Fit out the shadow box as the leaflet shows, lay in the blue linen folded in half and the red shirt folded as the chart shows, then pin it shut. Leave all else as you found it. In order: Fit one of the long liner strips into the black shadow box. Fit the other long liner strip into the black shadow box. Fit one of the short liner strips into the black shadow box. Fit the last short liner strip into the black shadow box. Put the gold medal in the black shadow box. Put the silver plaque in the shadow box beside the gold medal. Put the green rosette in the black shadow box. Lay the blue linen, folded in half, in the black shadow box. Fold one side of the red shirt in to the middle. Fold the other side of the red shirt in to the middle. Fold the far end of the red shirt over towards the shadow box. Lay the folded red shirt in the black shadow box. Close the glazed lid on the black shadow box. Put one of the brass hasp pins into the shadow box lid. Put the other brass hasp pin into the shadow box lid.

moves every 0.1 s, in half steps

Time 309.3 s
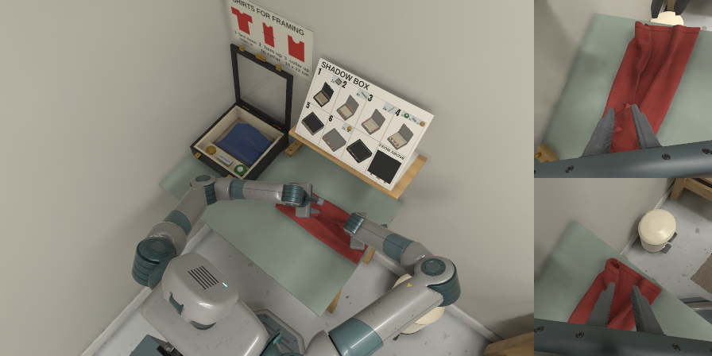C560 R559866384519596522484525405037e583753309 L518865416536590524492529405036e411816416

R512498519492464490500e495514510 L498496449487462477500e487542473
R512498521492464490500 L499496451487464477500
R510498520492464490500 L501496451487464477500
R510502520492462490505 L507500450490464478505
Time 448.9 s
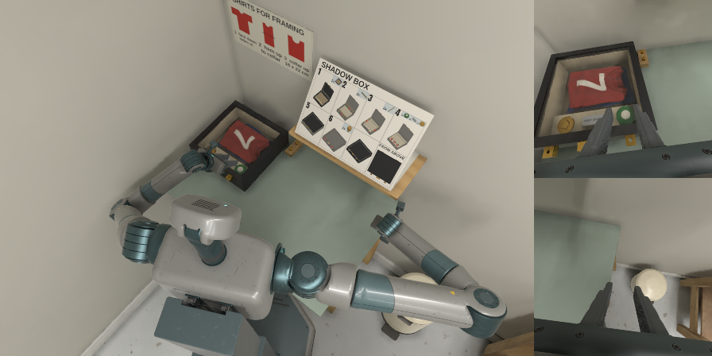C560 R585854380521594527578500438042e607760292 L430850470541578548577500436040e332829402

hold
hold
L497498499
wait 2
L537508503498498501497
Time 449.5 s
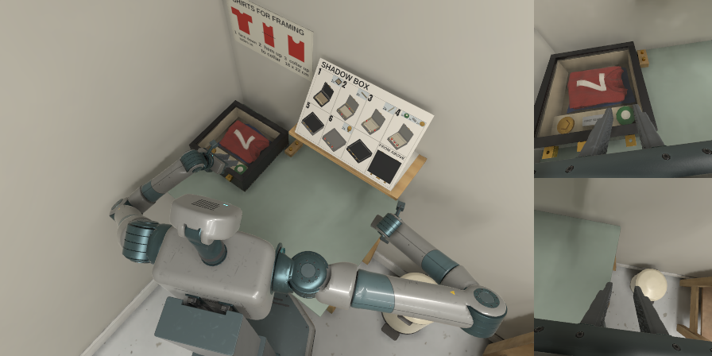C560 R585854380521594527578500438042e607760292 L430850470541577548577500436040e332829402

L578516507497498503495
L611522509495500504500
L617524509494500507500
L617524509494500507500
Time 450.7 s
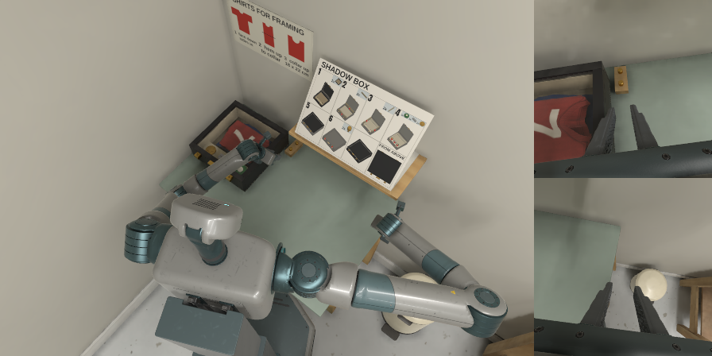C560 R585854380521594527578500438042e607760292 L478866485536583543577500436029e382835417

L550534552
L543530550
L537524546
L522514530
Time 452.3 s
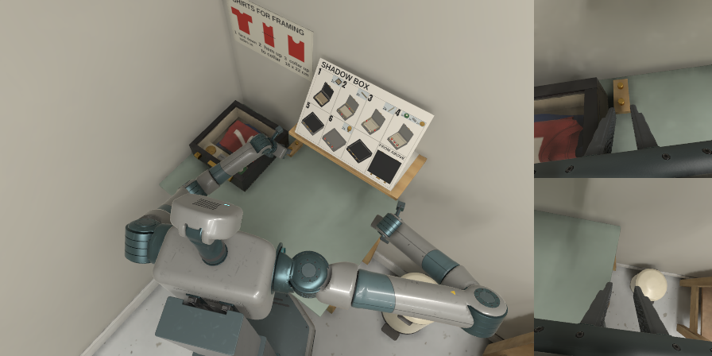C560 R585854380521594527578500438042e607760292 L489874496536582544577500436026e394832420

L515516522
L516516524
L516516524
L513516523
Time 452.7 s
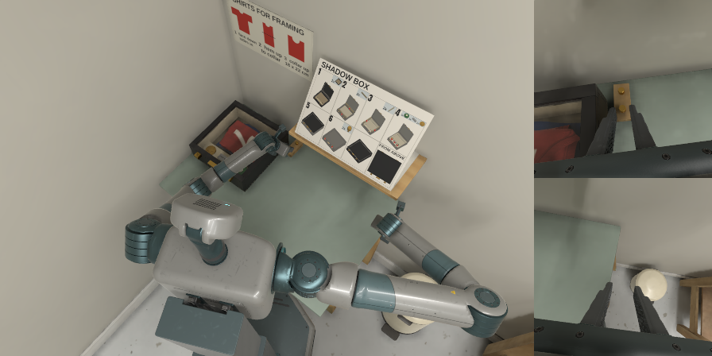C560 R585854380521594527578500438042e607760292 L492877501536583543577500436026e399830421

hold
L502504506
hold
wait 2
L498500501
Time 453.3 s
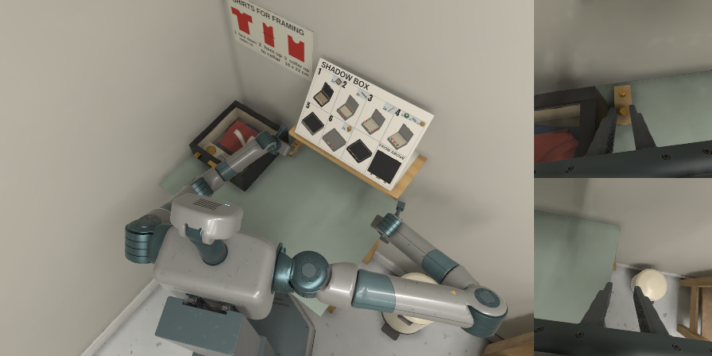C560 R585854380521594527578500438042e607760292 L493879502536583544577500436026e401829422

L501502502
L501504502
L501506502
L501508502
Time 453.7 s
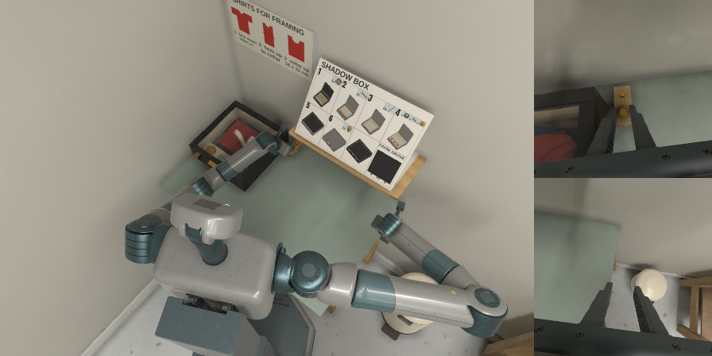C560 R585854380521594527578500438042e607760292 L493880503536583544577500436026e402829422

L501508504
L501506504
L501506504
L501506502
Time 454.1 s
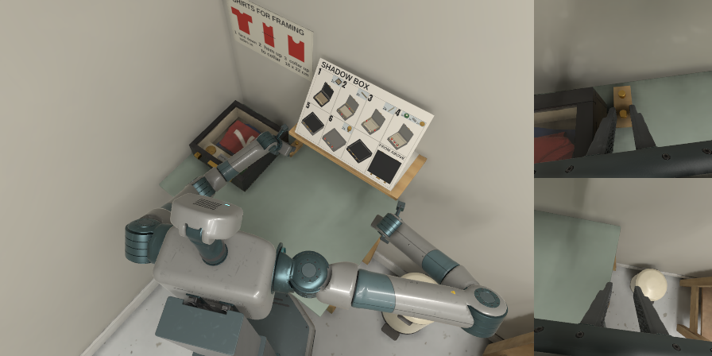C560 R585854380521594527578500438042e607760292 L494881504536583544577500436026e403829422

L501506502
L501504502
hold
hold
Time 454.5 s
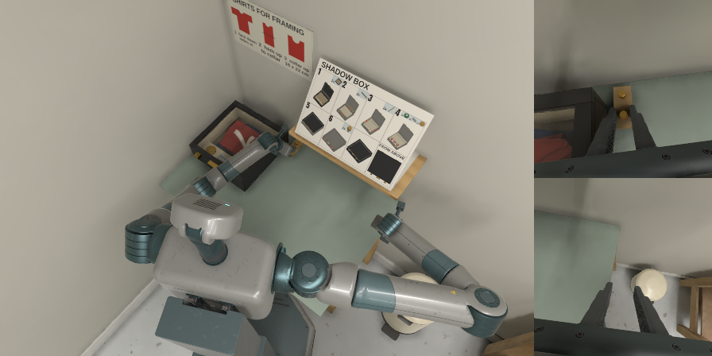C560 R585854380521594527578500438042e607760292 L495883504536583544577500436026e404828421

hold
L497498497500500500474
hold
hold
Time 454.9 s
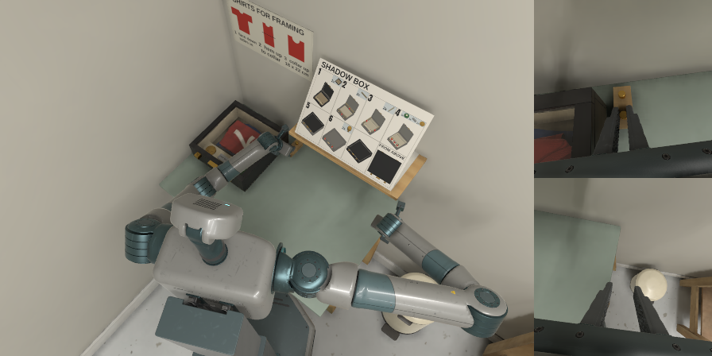C560 R585854380521594527578500438042e607760292 L495883504536583544577500436013e404829421

L497498499
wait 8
L497496499
L497492499
L497488499
L499486498
L499484498
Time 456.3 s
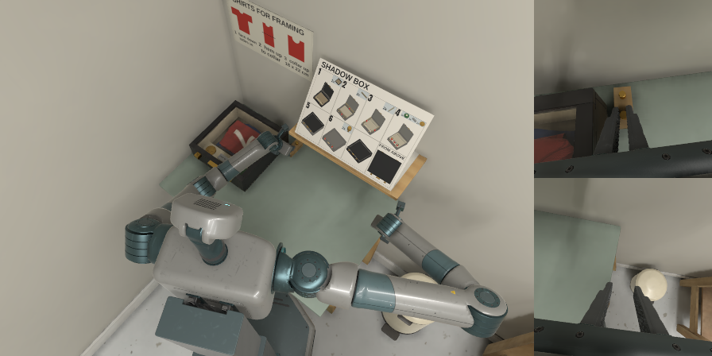C560 R585854380521594527578500438042e607760292 L494881504536583543577500436013e403828422

L499484498
L497482499
L497482499
L497480499
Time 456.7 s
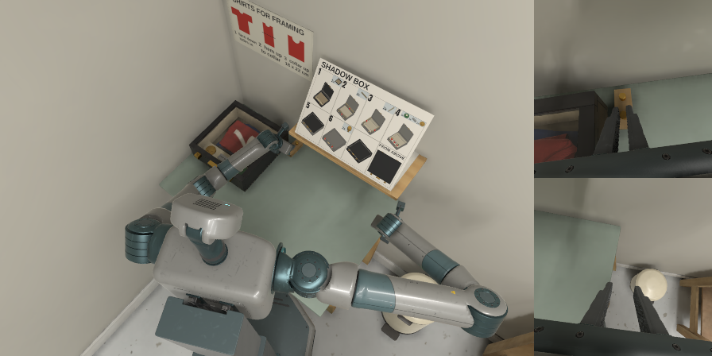C560 R585854380521594527578500438042e607760292 L495879504536583544577500436013e403828422

L497478499
L497478499
L497478497
hold
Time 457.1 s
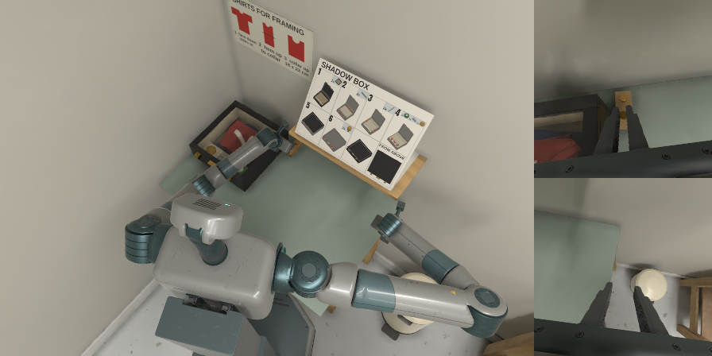C560 R585854380521594527578500438042e607760292 L495876504536583544577500436013e403827423

hold
L497496499
hold
hold
L483488479e476506498
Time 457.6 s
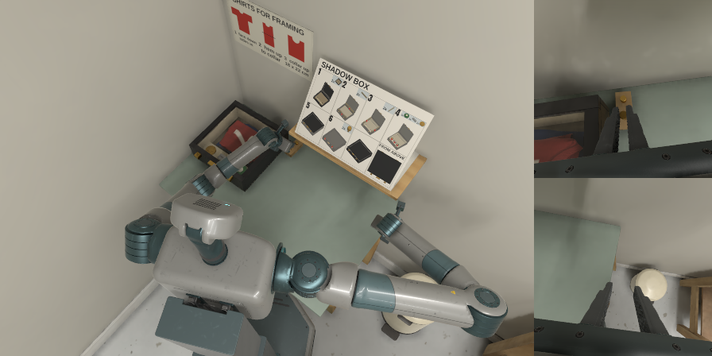C560 R585854380521594527578500438042e607760292 L494875504536583543577500436013e403827423

L467478457
L454470440500502500500
L450468436
L447466434
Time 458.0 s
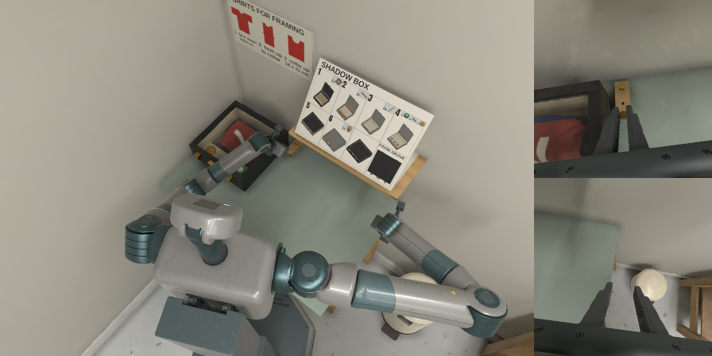C560 R585854380521594527578500438042e607760292 L487870495536582544577500436013e393831421

L444466431
L436462428
L430458422
L424454418
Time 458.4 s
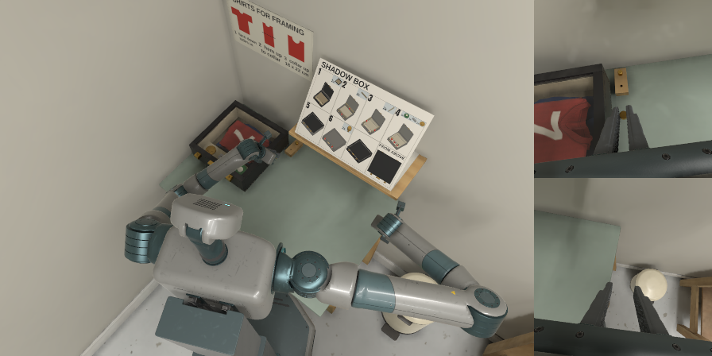C560 R585854380521594527578500438042e607760292 L476863482536582544577500436013e381835417

L421452417
L418456420
L415460428
L405470442
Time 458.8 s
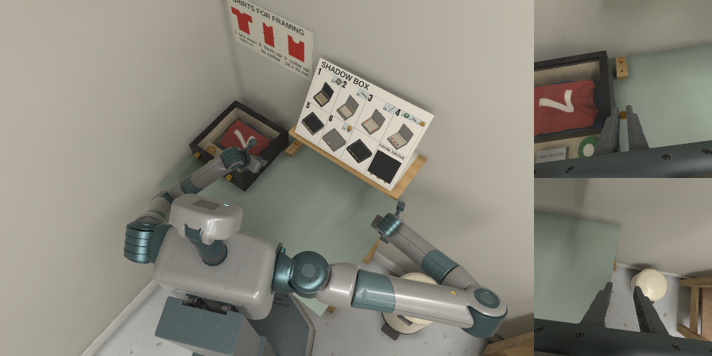C560 R585854380521594527578500438042e607760292 L462856469536582544577500436013e367837413

L399480455e402490473
L395488465
L392492470
L396498475
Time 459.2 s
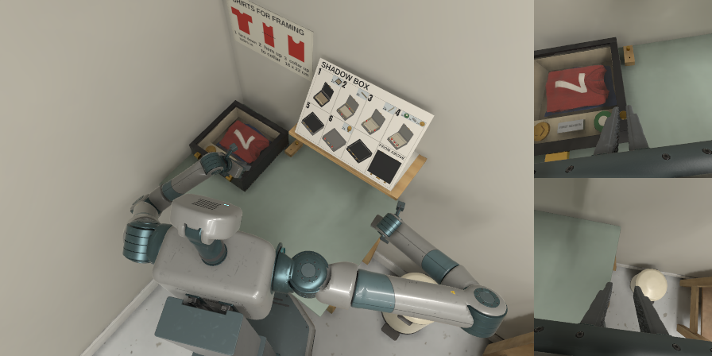C560 R585854380521594527578500438042e607760292 L444854463536582543577500436013e350835407

L405502480
L416510487
L427516494
L440520499
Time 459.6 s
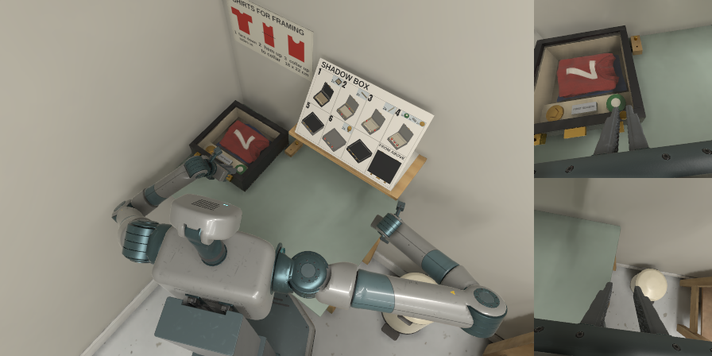C560 R585854380521594527578500438042e607760292 L429856461536583543576500436013e334831400

L453522501
L470522501
L487520499
L495514498
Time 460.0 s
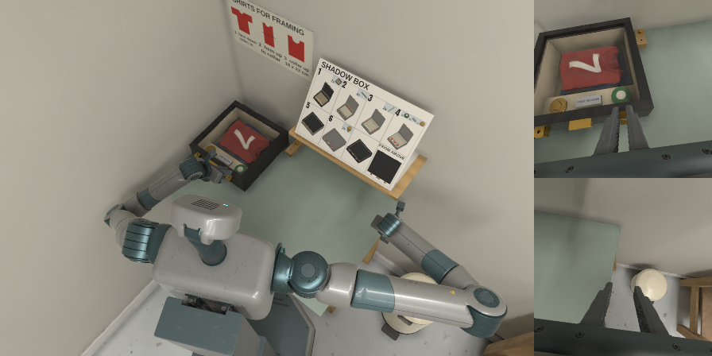C560 R585854380521594527578500438042e607760292 L425860462536583543576500436013e328830396

hold
hold
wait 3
L499500498
L499502496499498498500
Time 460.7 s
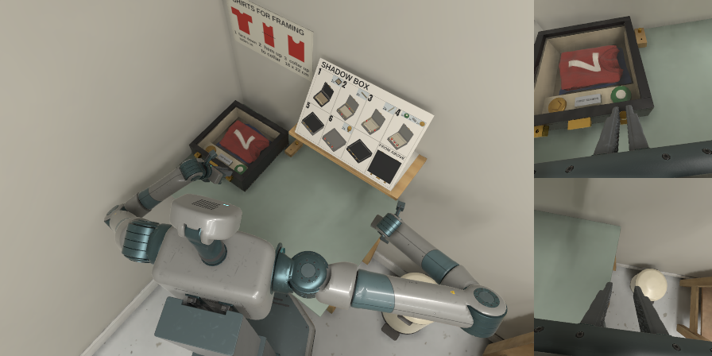C560 R585854380521594527578500438042e607760292 L425861461536583543577500436013e328830396

L499504496
L497504497
L497506499
L497506499
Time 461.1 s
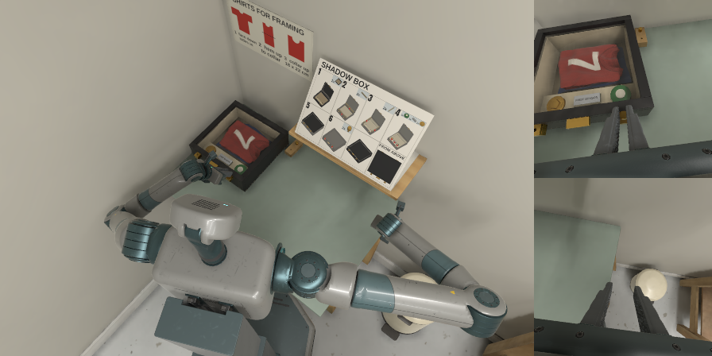C560 R585854380521594527578500438042e607760292 L425862461536583543577499436013e328831395

L499506498
L499506498
L499506498
L499508498
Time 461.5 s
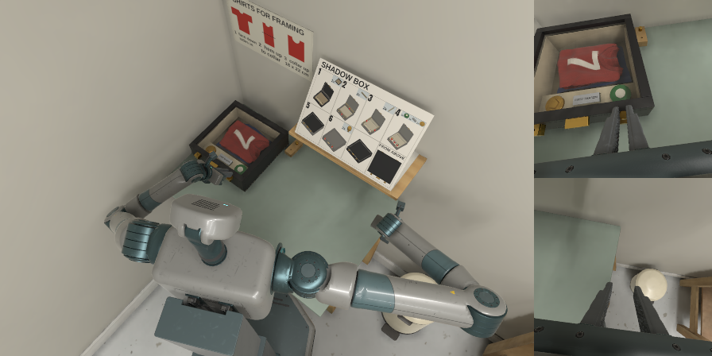C560 R585854380521594527578500438042e607760292 L425863461536582543577500436013e328831394

L497510499
L497510499
L497498499500500500500
L499494498
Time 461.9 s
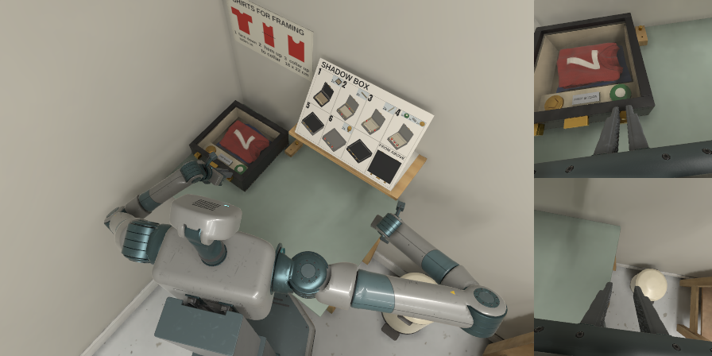C560 R585854380521594527578500438042e607760292 L425864461536582543577499436013e328831394

hold
hold
hold
hold
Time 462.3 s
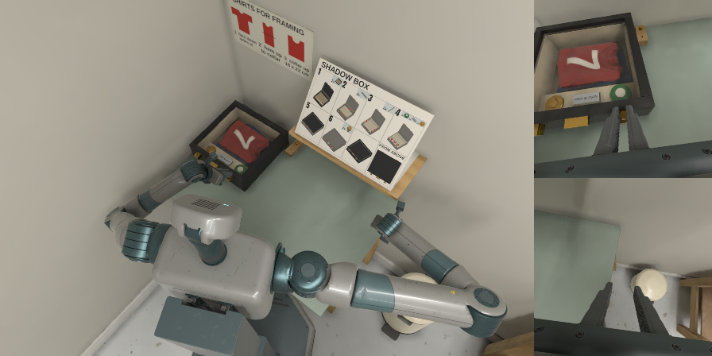C560 R585854380521594527578500438042e607760292 L425863461536583543577500436013e328831394

hold
L499498498
L499500498
L499502498
L499504498
hold
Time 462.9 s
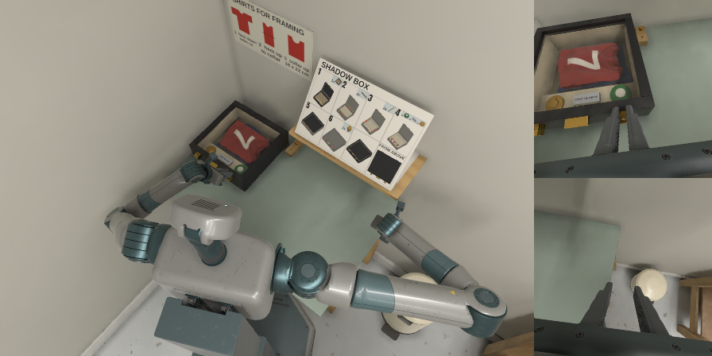C560 R585854380521594527578500438042e607760292 L425863461536582544577500436013e328831394

L499506498
L499508498
L499510498
L499510498500502500500
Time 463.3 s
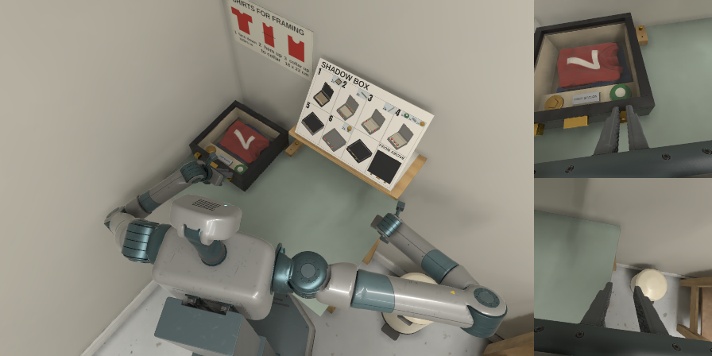C560 R585854380521594527578500438042e607760292 L425864461536582544577500436013e328831394

L499510498
hold
L499510498500500500500
hold
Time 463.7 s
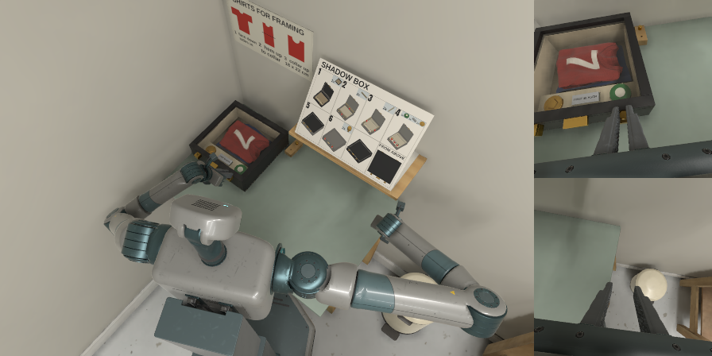C560 R585854380521594527578500438042e607760292 L425864461537582544577500436013e328831393

L499512498
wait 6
L499512498
L499514498
L499516498
L499518498
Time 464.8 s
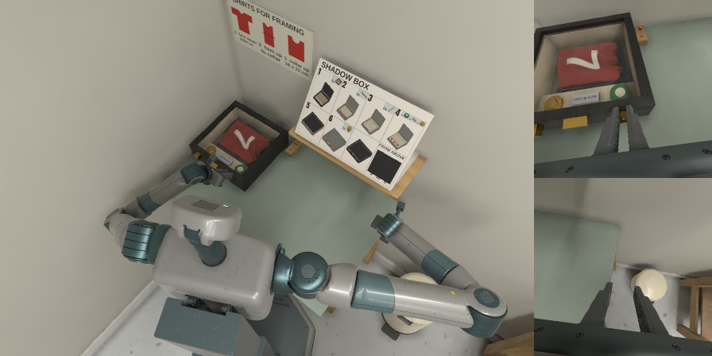C560 R585854380521594527578500438042e607760292 L425865461537582544577500436013e328832393

L499520498
hold
L499522496
L499524496
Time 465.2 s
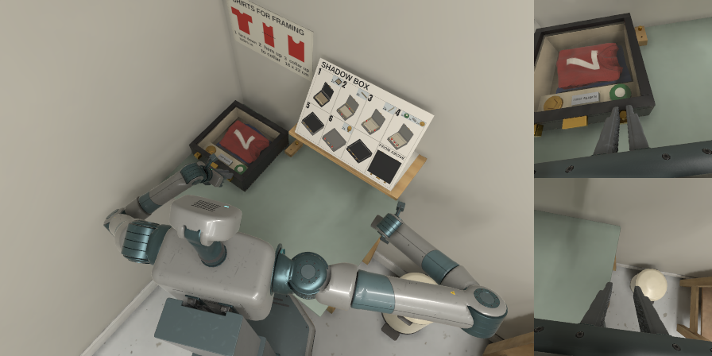C560 R585854380521594527578500438042e607760292 L425865461537581545577500436014e328832392

hold
L499520496
L499522496
hold
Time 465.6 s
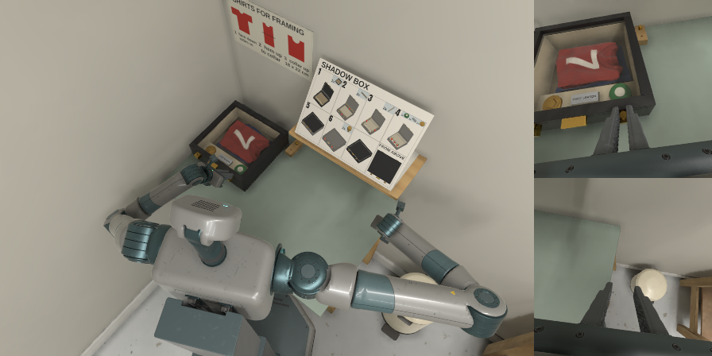C560 R585854380521594527578500438042e607760292 L425866461537581545577501436014e328832392

hold
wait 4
L499520496
L499516496
L499514496
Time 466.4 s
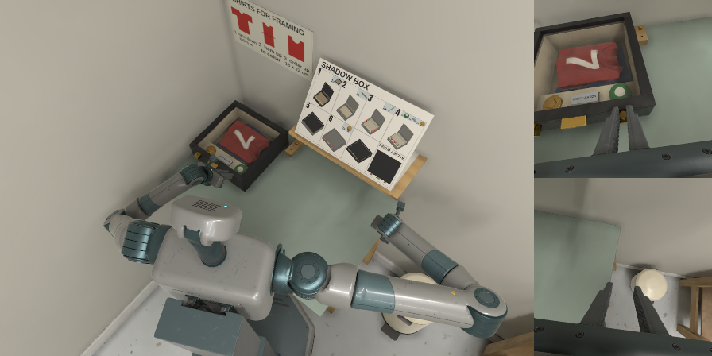C560 R585854380521594527578500438042e607760292 L425866461537581545577501436014e328832392

L499510496
L499508496
L499504498
L499502498
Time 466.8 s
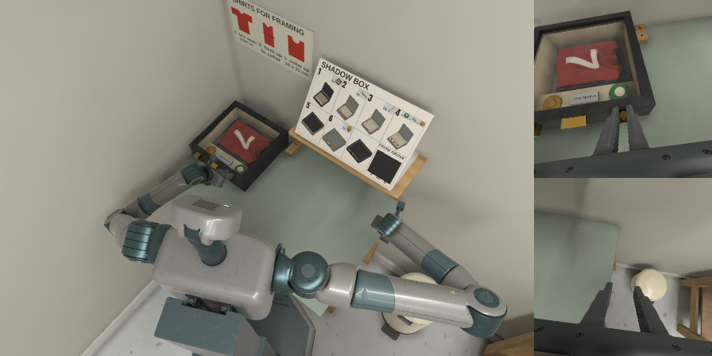C560 R585854380521594527578500438042e607760292 L425866461537582544577500436014e328832392

L499498498
L499496498
L499494498
hold
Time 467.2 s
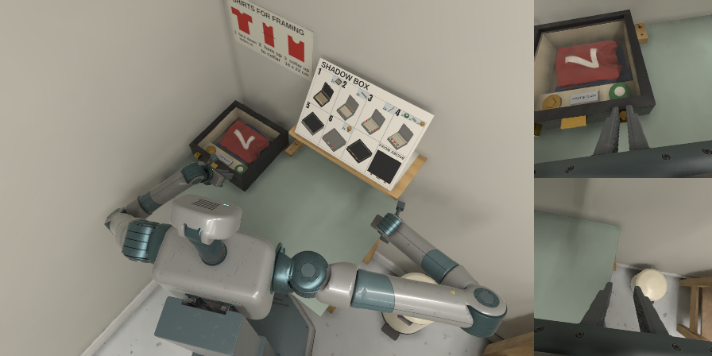C560 R585854380521594527578500438042e607760292 L425866461536582544577500436014e328832393

hold
hold
hold
hold
L499498498
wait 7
L499498498500500500512
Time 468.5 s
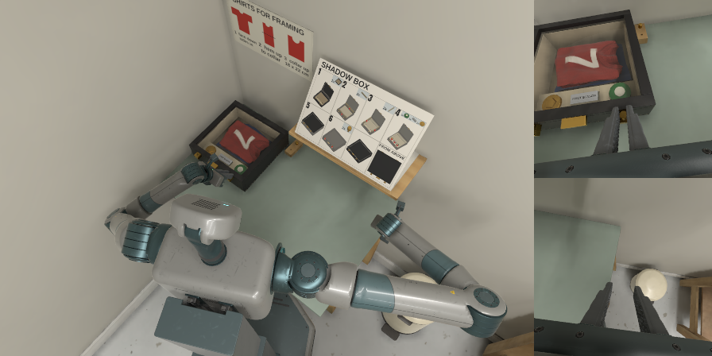C560 R585854380521594527578500438042e607760292 L425866461536582544577500436014e328832393

hold
hold
hold
hold
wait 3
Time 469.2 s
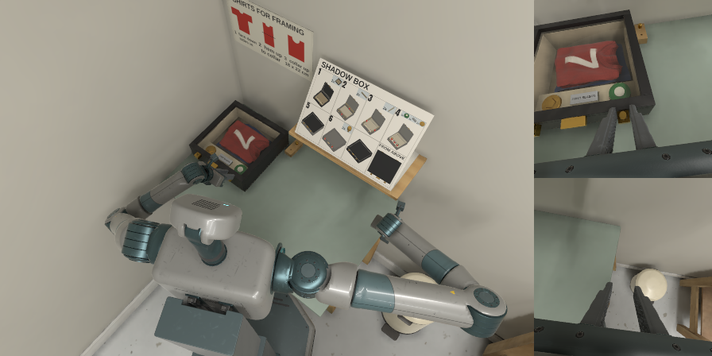C560 R585854380521594527578500438042e607760292 L425866461536582544577500436026e328832393

L497478497
L499460496
L507448497
L522450496
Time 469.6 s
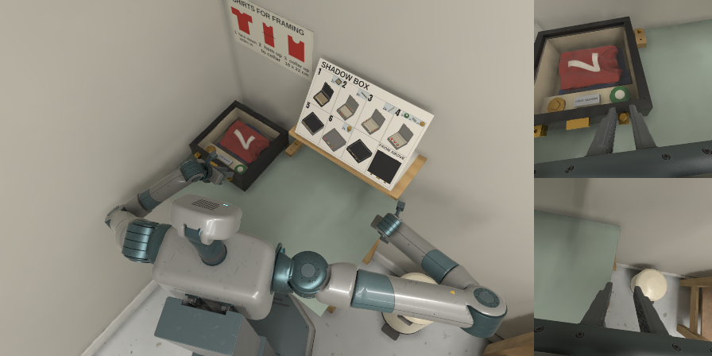C560 R585854380521594527578500438042e607760292 L426860461536582544577500436026e329831395

L549456499
L572464503
L590476513
L600488520
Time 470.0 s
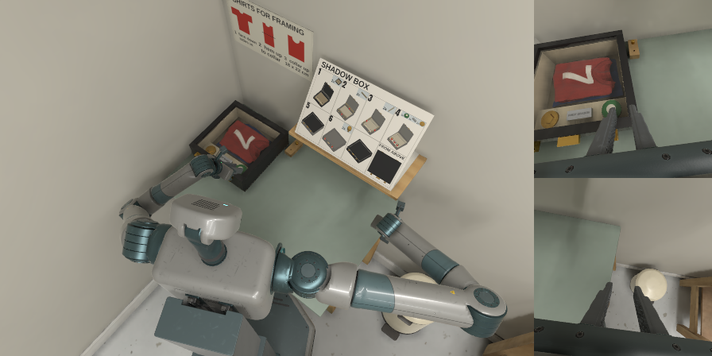C560 R585854380521594527578500438042e607760292 L439854462536582544577500436026e340833403

L605500529
L605508535
L605514539
L604516542
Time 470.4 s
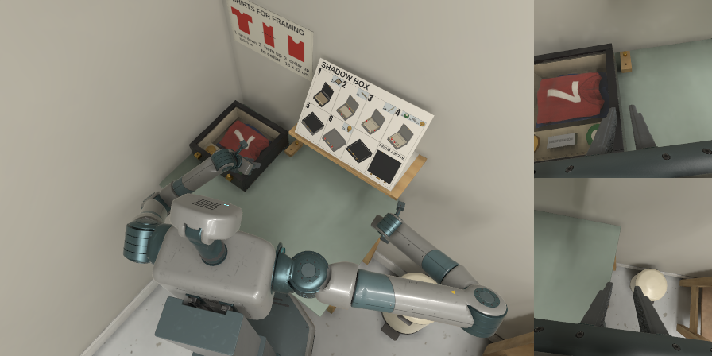C560 R585854380521594527578500438042e607760292 L458856469536583543577500436026e359836410

L596522551
L587528561
L578536571
L572538577
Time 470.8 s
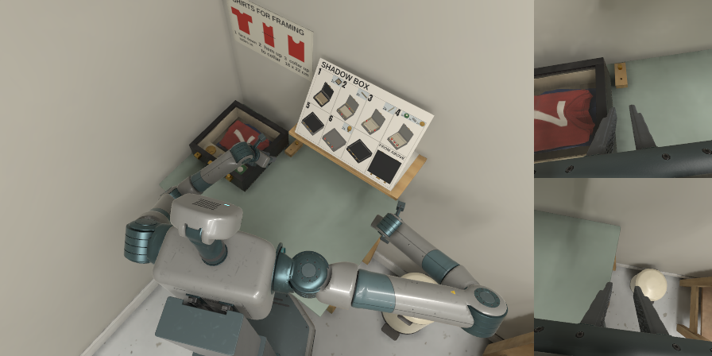C560 R585854380521594527578500438042e607760292 L474862479536583543577500436026e376835416

L569542581
L569542581
L567540580
L563536577
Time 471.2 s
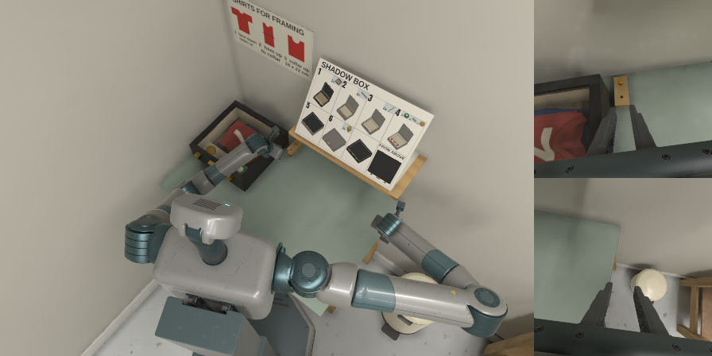C560 R585854380521594527578500438042e607760292 L486869494536583543577500436026e390832420

L557530570
L550528564
L544524558
L539522552
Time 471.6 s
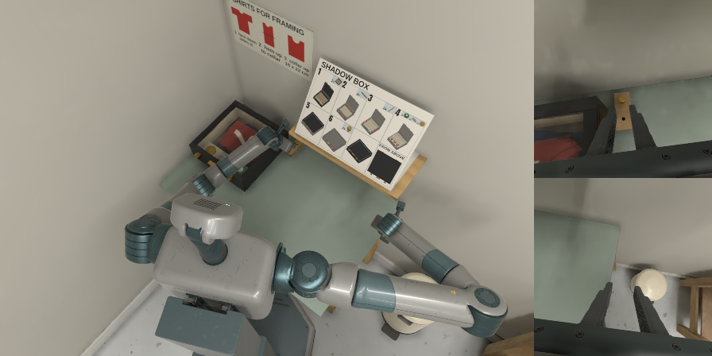C560 R585854380521594527578500438042e607760292 L496875505536583543577500436026e403826424

L531522542
L523518532
L512512519
L504504509
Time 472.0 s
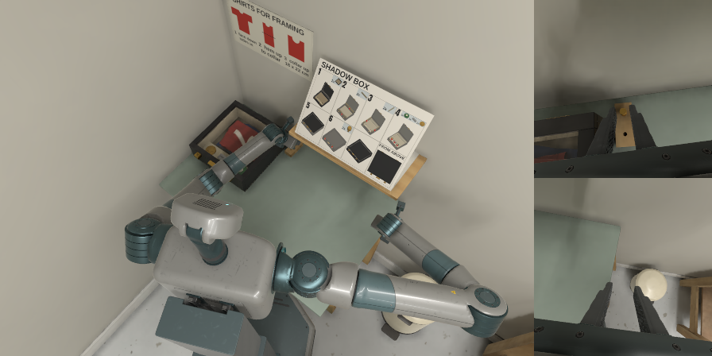C560 R585854380521594527578500438042e607760292 L500878510536583543577500436026e411822425

hold
hold
hold
L497500499
L500502500
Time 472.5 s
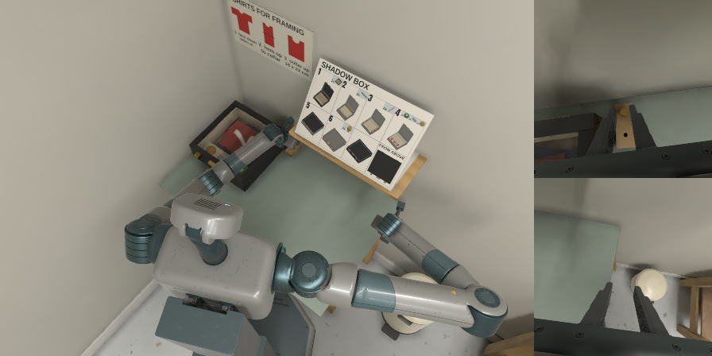C560 R585854380521594527578500438042e607760292 L501878511536582544577500436026e412822425

L501506502
L501508502
L501508502
L501508502
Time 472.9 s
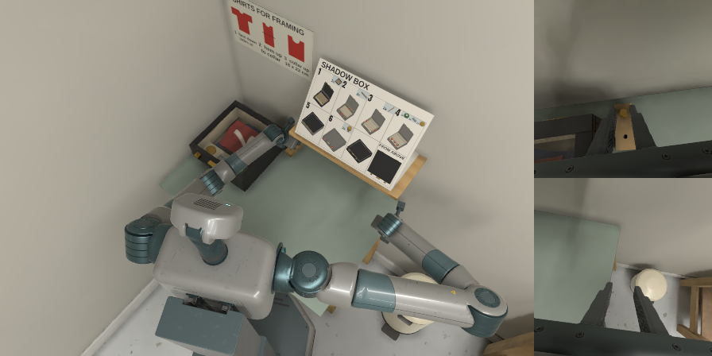C560 R585854380521594527578500438042e607760292 L501880511536582543577500436026e413822425

L501508502
L499508503
L499508503
L499508503
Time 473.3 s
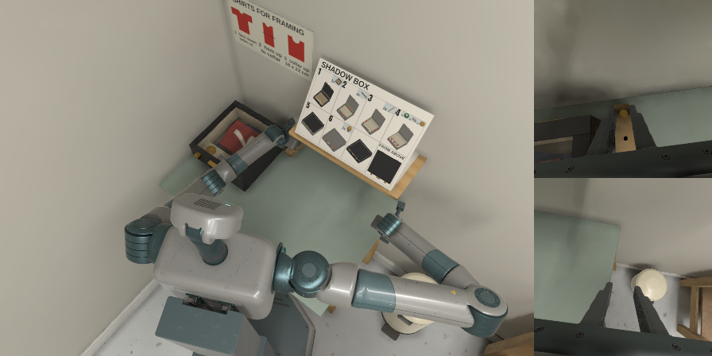C560 R585854380521594527578500438042e607760292 L501882512536582543577500436026e414821425

L500506500
hold
hold
L497498499
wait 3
